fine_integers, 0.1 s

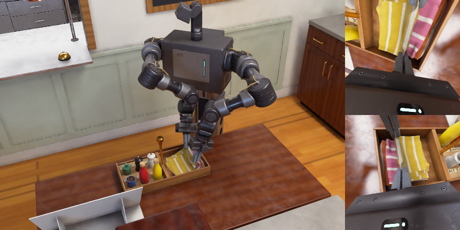R 439 101 78, 62 27 -73, 66 -68 31, 3. L 521 182 82, 22 -21 -95, -66 68 -31, 3. Base. Camera 1732 684 1272, -73 -37 -57, -42 90 -4
43884,10116,7843,26262,12417,11402,259,52073,18238,8193,-11276,27611,-4285,286,0,0,0

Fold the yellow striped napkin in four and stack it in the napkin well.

43484,10547,7085,26661,12437,11216,457,51641,18684,7401,-11317,27863,-3942,377,-1,0,-2
